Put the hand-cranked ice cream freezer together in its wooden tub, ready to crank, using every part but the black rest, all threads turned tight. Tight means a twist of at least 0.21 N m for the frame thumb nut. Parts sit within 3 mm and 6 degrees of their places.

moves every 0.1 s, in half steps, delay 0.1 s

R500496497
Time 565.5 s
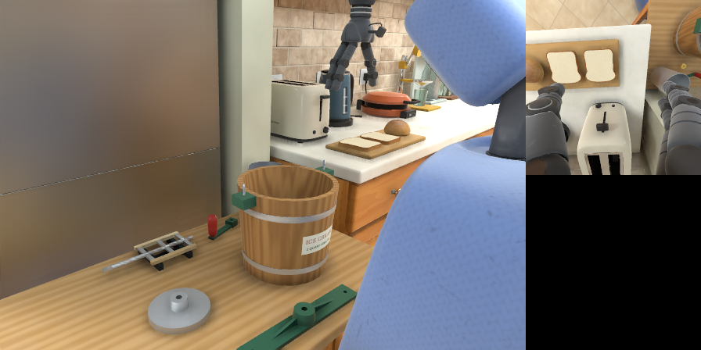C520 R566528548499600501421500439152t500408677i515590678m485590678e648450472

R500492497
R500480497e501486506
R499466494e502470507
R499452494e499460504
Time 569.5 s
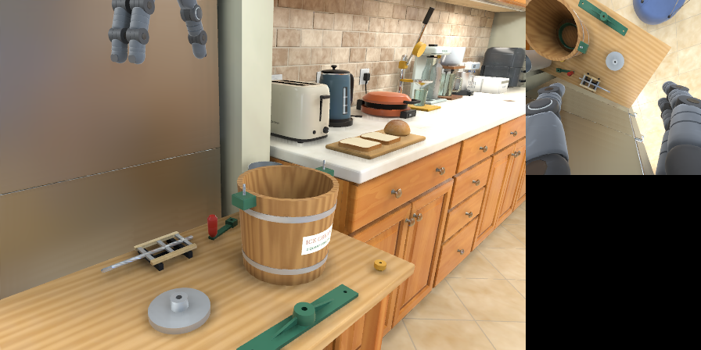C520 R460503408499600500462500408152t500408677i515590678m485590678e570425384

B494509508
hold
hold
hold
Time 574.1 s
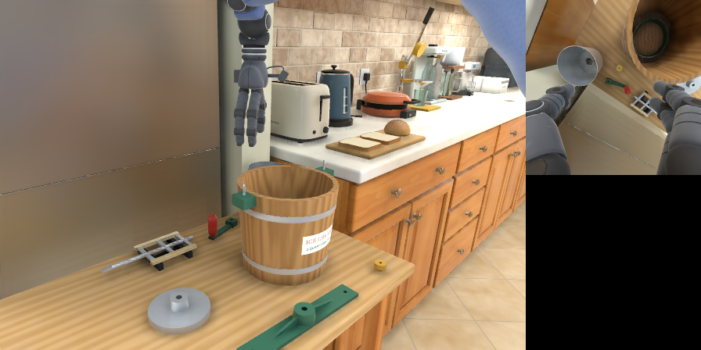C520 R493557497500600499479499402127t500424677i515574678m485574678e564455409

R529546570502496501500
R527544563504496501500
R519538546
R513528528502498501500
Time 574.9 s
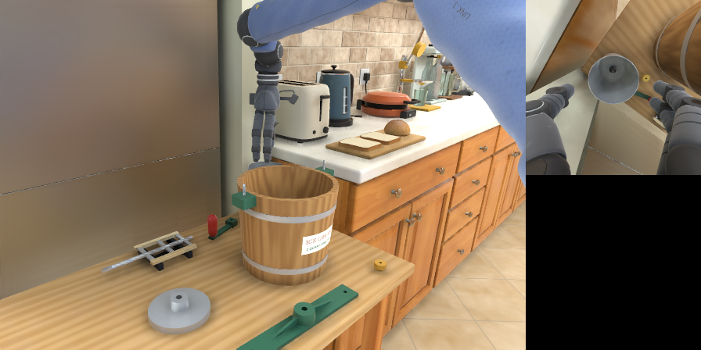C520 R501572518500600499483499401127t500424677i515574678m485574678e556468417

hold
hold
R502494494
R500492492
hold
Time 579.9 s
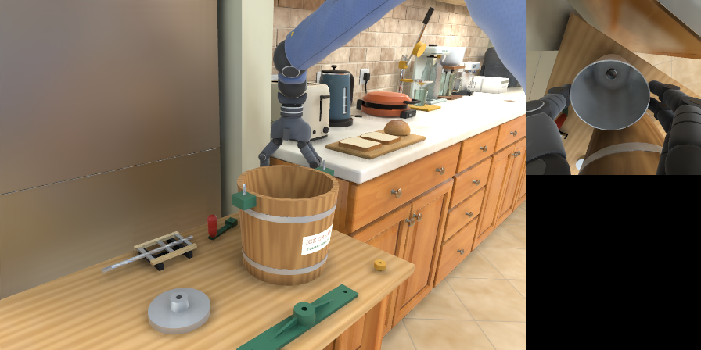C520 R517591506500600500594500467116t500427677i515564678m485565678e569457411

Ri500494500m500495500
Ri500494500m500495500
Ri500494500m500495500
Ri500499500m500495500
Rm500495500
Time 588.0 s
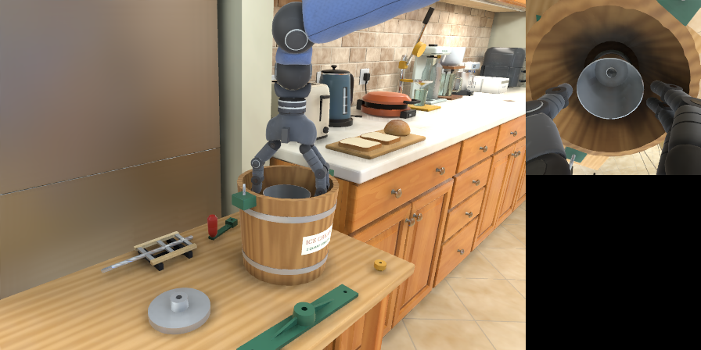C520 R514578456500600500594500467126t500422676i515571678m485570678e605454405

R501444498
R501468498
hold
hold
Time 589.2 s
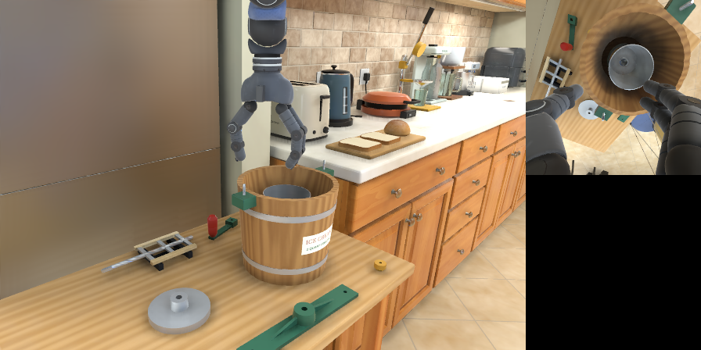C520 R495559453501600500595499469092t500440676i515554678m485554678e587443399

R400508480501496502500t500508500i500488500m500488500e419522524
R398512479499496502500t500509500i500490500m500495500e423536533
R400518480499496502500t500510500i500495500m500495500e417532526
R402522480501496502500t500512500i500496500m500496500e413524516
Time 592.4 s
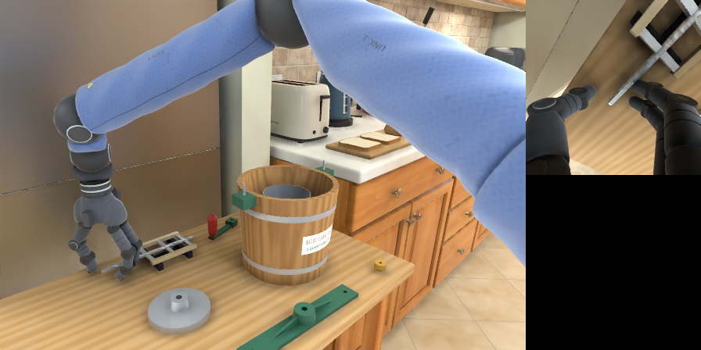C520 R412621438501600500598500483056t500460677i515539678m485538678e510487410

hold
Rt500511500m500489500
Rt500514500m500488499
R501496498t500514500m500485497
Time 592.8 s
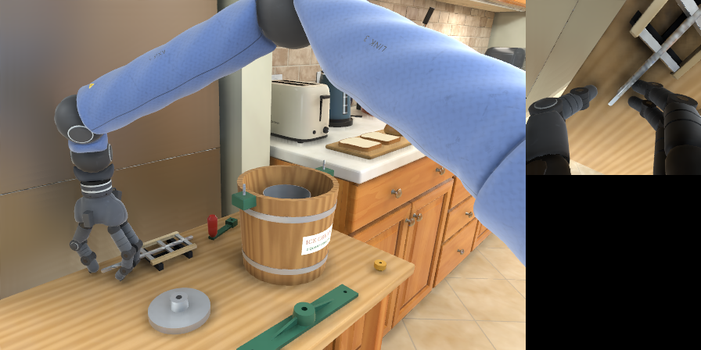C520 R412621438500600500598500483049t500465677i515539678m485534678e511487411

Rt500514499m500485496
Rt500514498m500486496
Rt500515498m500488497
Rt500514497m500489497
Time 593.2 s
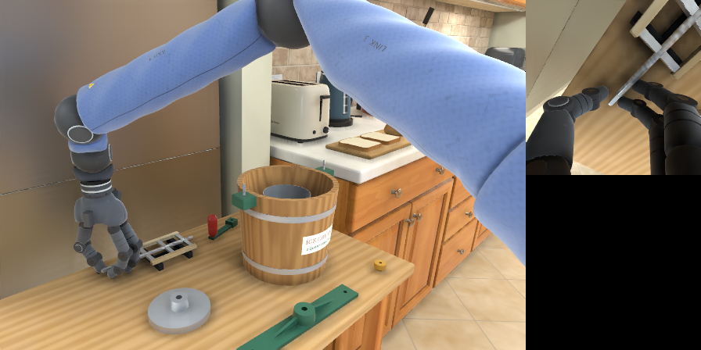C520 R412621438500600500598500483022t500483676i515539678m485516674e511487410

Rm500489497
Rt500507498m500489497
Rt500509497m500489497
Rt500511496m500489496
Rt500513496
R501494498t500514495
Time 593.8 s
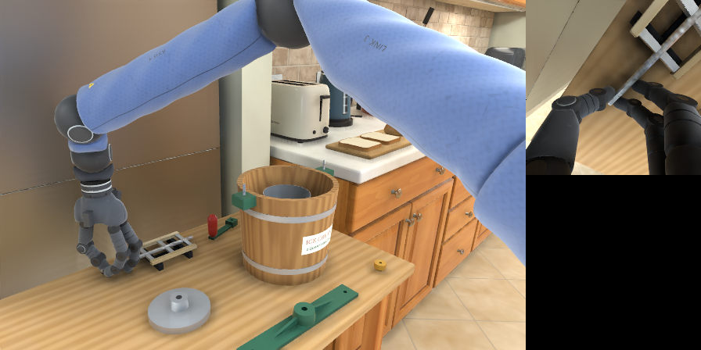C520 R412621438500600500598500483010t500492675i515539678m485511674e511487410

R502478499t500515494
R506460502t500515492
R507444504
R509436504
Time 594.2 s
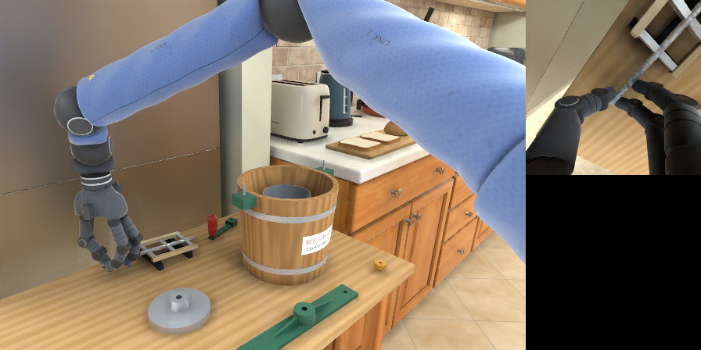C520 R413614439500600500598500483009t500495675i515539678m485513675e513483410

R513426507t500500498e514476495
R519422515t500499497
R525418523t500498497
R530418527t500502496
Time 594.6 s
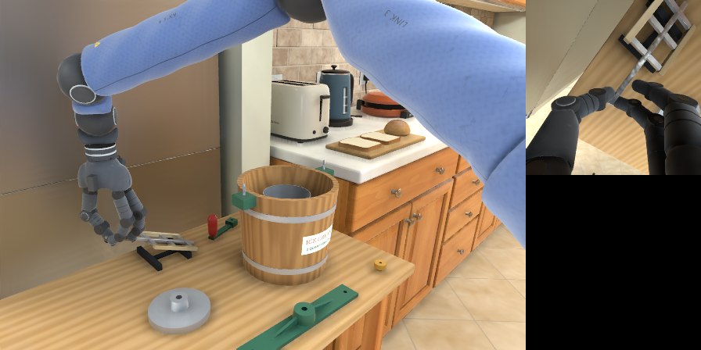C520 R416600442500600500598500483012t500490675i515539678m485509674e517477409

R537420531t500507496
R542424536t500509496
R547432541
R550438546e528486503
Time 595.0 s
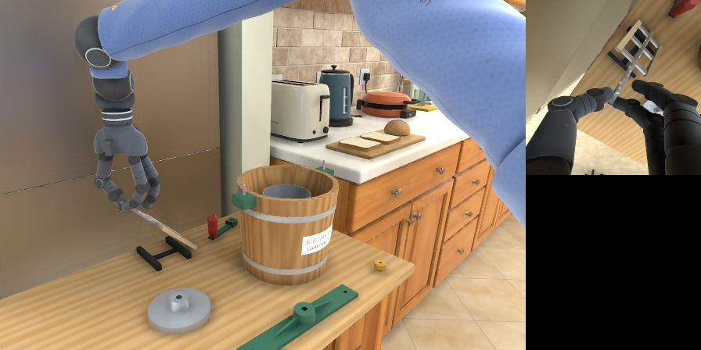C520 R424584449500600500598500483012t500489673i515539678m485508673e525468408

R553444549
R559452553
R560458553
R562466554
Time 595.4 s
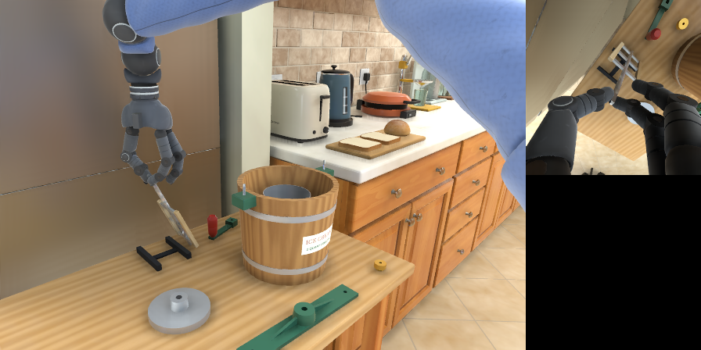C520 R436573461500600500598500483012t500490673i515539678m485508673e533464408

R560476553
R555480550
R546476539e511508507
R532468527
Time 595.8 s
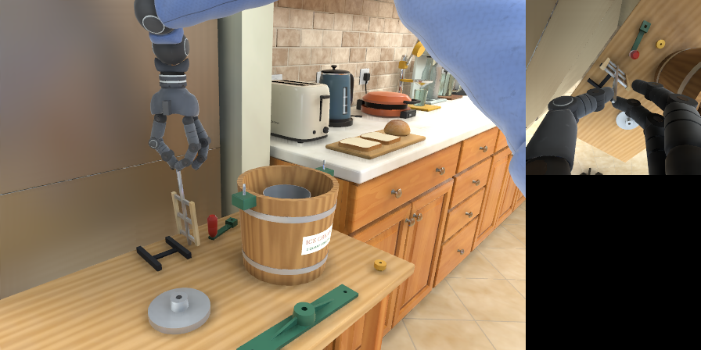C520 R449569473500600500598500483012t500490673i515539678m485509673e541462410

R517458513
R506452500
R501444496500506500500
R499436498500512500500
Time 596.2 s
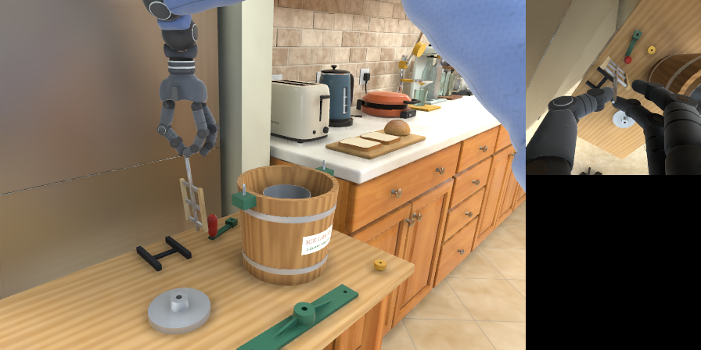C520 R452561475500600500598500482011t500490673i515539678m485509673e542459408

R502422499501526498500
R505408495501538498500
R515398490500546500500e477462463
R532396488500552500500e486446451
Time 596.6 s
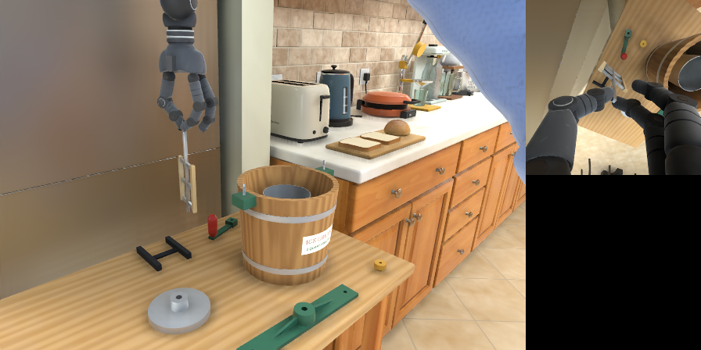C520 R453544475500600500592500461011t500490673i515539678m485509673e540454403

R550398482501552498500e503442449
R564408478501552498500e520446456
R576424477501552498500e540454465
R587436475501552498500e555460471
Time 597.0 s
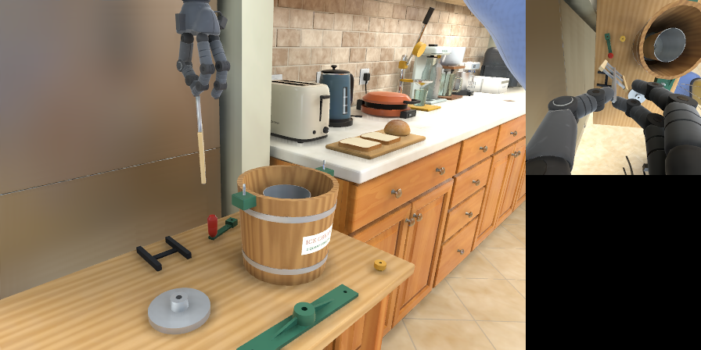C520 R464524472499600500569501428011t500490673i515539678m485509673e545440392

R594446471499552498500e564466476
R597454468499552498500e571466473
R600464466499552498500e579472475
R602470467501552498500e579474473
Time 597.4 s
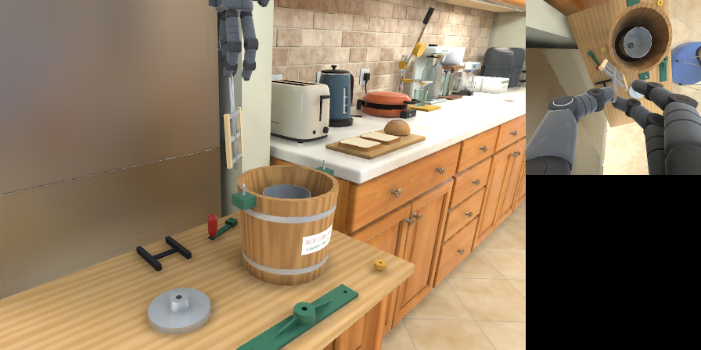C520 R487512465499600500532501405011t500490673i515539678m485509673e569429384

R599482468499550498500e582486480
R595488469499546498500e575490483
R583498474499540498500e563492481
R566502476499534498500e554500490
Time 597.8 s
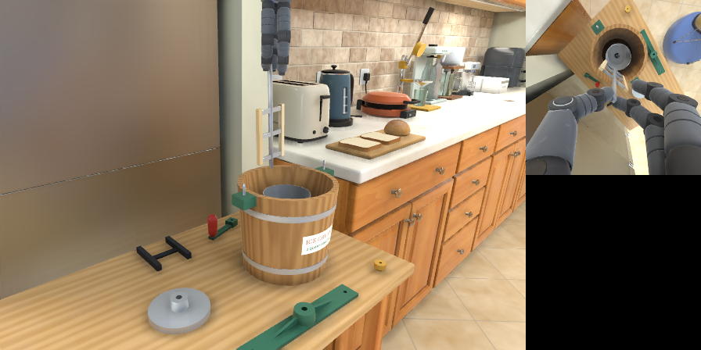C520 R505510460499600500500500400011t500490673i515539678m485509673e585426380

R546510481501526498500e543508503
R532514488501518498500
R516508494498510499500
hold
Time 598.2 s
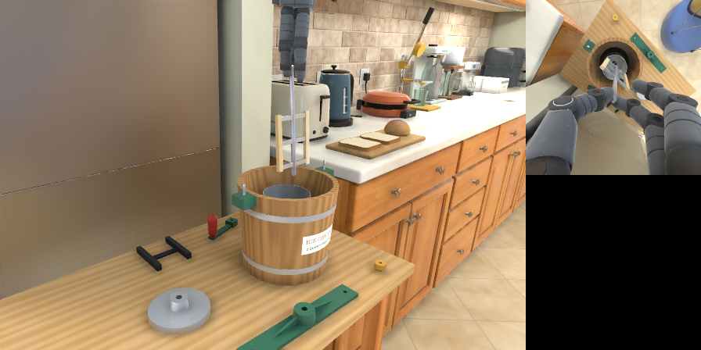C520 R515513457500600500482500402011t500490673i515539678m485509673e596426379

R501496496
hold
hold
hold
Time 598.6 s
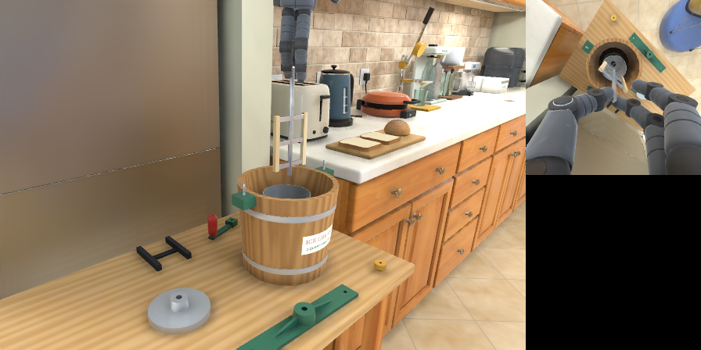C520 R515514457500600500482500402011t500490673i515539678m485509673e597427379

R499510496502498501500
R497526495502496501500
R497540495
R498550493500496500500
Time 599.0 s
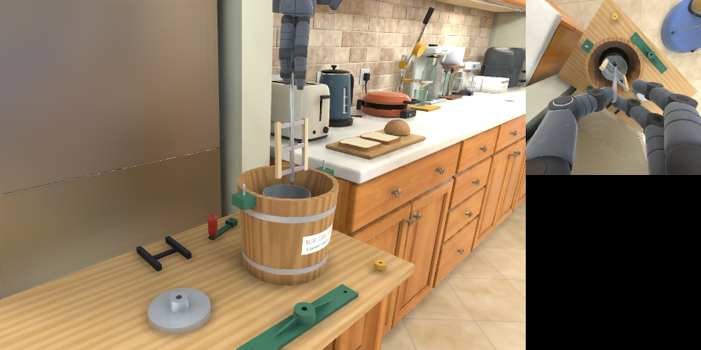C520 R514518457500600500483500401011t500490673i515539678m485509673e599428381

R500562494
R502568494
R501574496
R501574496
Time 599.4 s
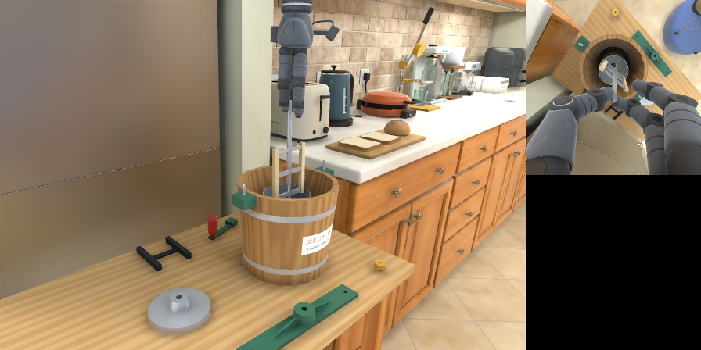C520 R514533457500600500485500401011t500490673i515539678m485509673e603435387

R501572496
R503566497
R501556496
R501544496
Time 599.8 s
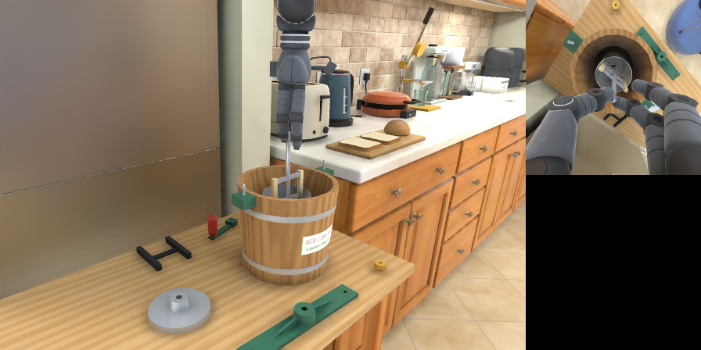C520 R514549457500600500485500401011t500490673i515539678m485509673e606443395

R501534496
R501524496
R501510496
hold
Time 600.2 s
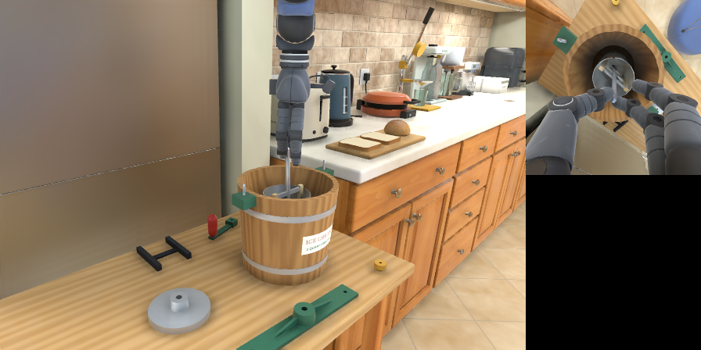C520 R514557456500600500485500401011t500490673i515539678m485509673e608448399

hold
hold
hold
R501498498
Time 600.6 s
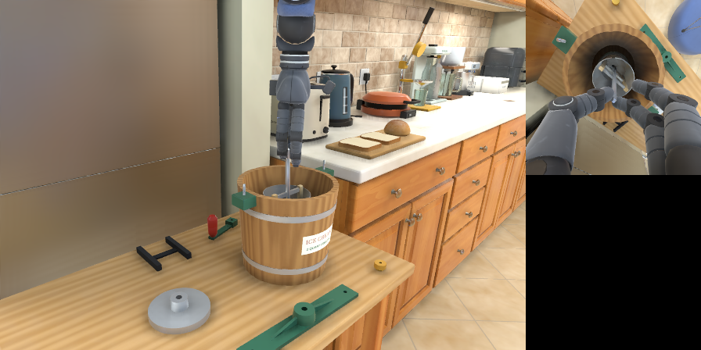C520 R514557456500600500485500401011t500490673i515539678m485509673e608448399

R500502500
R499504502
R499504502
R500504500
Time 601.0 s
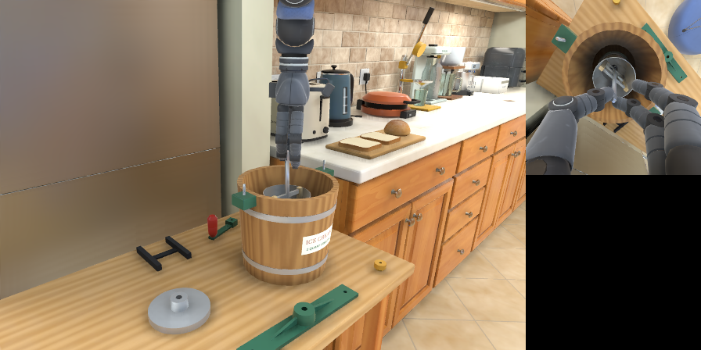C520 R513559457500600500485500401011t500490673i515539678m485509673e607449400

R501504498
R503504497
R503506497
R501506496
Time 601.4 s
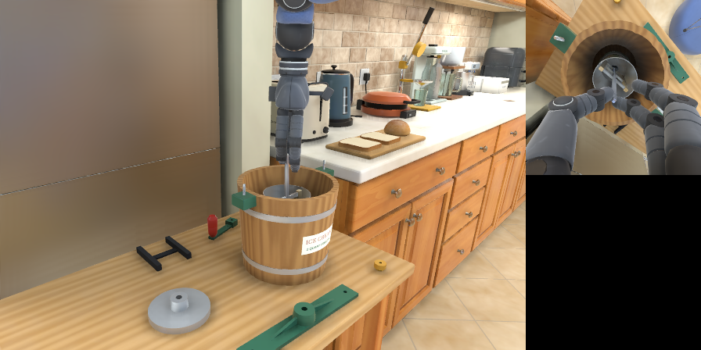C520 R514561457500600500485500401011t500490673i515539678m485509673e607450401

R501506498
R501506498
R501504496
R501504496
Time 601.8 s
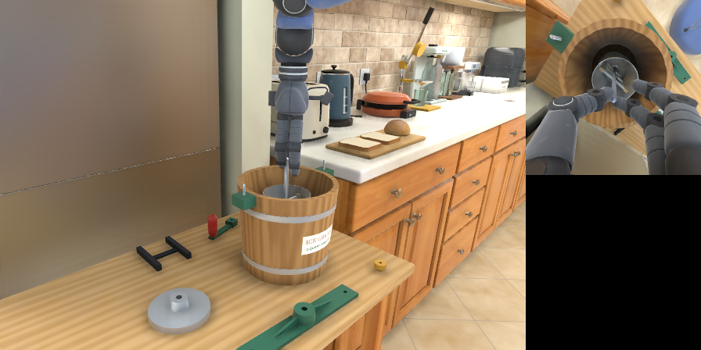C520 R513563457500600500485500401011t500490673i515539678m485509673e607451402

R501494496
hold
R501496498
hold
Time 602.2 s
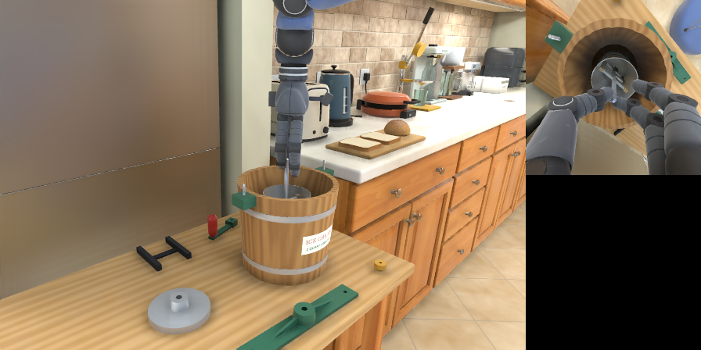C520 R513563457500600500485500401011t500490673i515539678m485509673e608451402

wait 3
Rt500503498m500496498
Rt500499500m500501500
Rt500498500i500502500m500502500
Rt500497500i500504500m500503500
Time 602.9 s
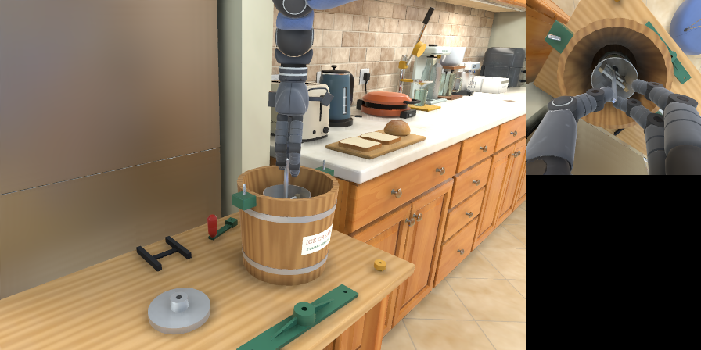C520 R513563457500600500485500401013t500489673i515539678m485510674e608451402

Rt500497500i500505500m500503500
R502492499t500484501i500509500m500516502
R502474499t500480502m500519503
R499454496t500482502i500504500m500518503
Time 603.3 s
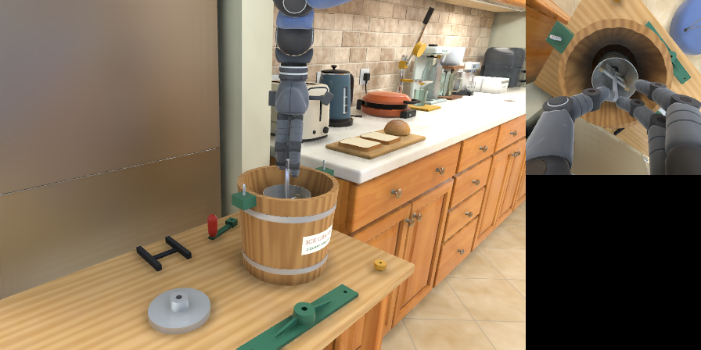C520 R514562457500600500485500401031t500479674i515546678m485519675e607451402

R486438484t500490502i500498500m500511502
R471436470t500495501i500495500
R449458449i500493500m500503501
R431484434i500493500
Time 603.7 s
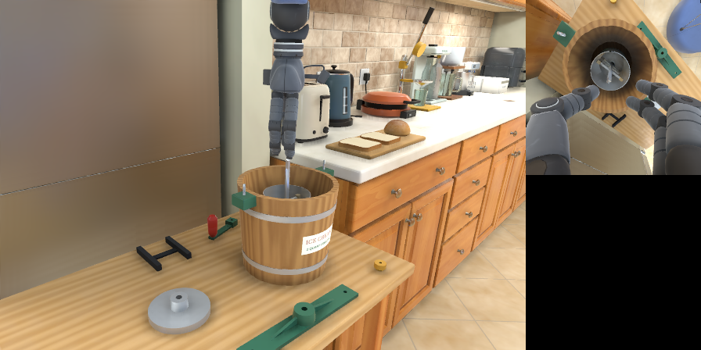C520 R509550453500600501485501401051t500465676i515545678m485533677e605445398

R424504428i500493500
R423514430i500493500
R426522429
R428528429
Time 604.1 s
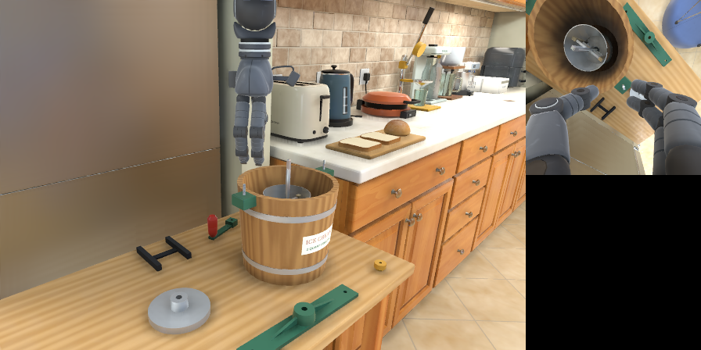C520 R492552438500600501485501401049t500464676i515537678m485534678e595443398

R429536432
R430544434
R434552437498500501500
R437558442
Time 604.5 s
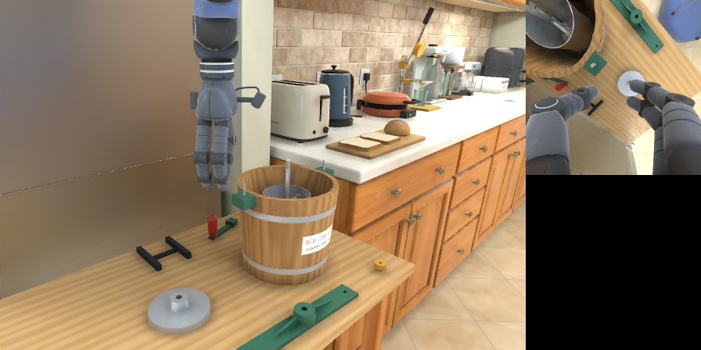C520 R476561424501600501485501401048t500464676i515535678m485534678e583444401

R444568446
R451576450
R457584458
R464588466
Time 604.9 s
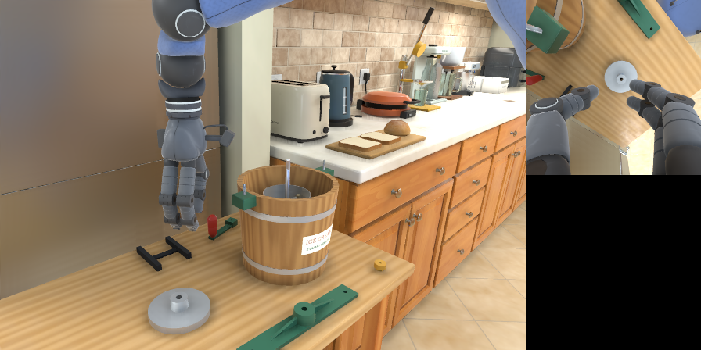C520 R463580412501600500485500401048t500464676i515535678m485534678e565450405

R476588475
R486584484
R494568490
R500548494
